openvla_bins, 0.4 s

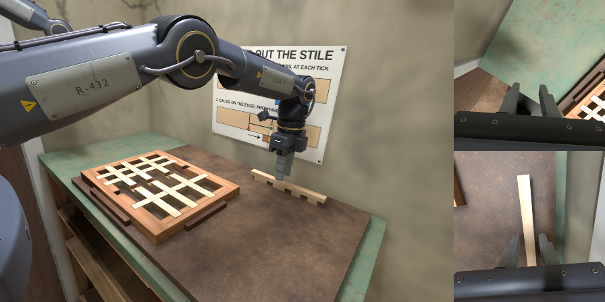R 154 62 624, -5 93 36, 65 -25 72, 32. L -500 -137 745, -5 93 36, 98 11 -15, 32. Base. Camera 341, 5 -93 -36

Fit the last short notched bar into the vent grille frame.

127 145 135 128 128 128 73 128 128 128 128 128 128 74 128 128 128
